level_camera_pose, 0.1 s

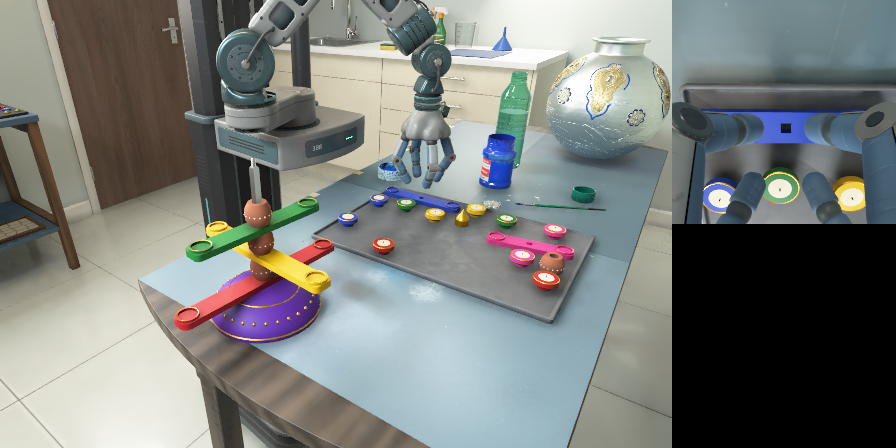R 201 386 1026, 0 100 0, 15 0 -99, 50, tips 0 -34 157, 34 0 157, 0 35 157, -35 0 157. Base. Camera 458, 0 45 89, 100 1 0
R550597506500600500515500401050t500500500i500500500m500500500r500500500 B500500500

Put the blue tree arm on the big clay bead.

R551604507500600500514500401050t500499500
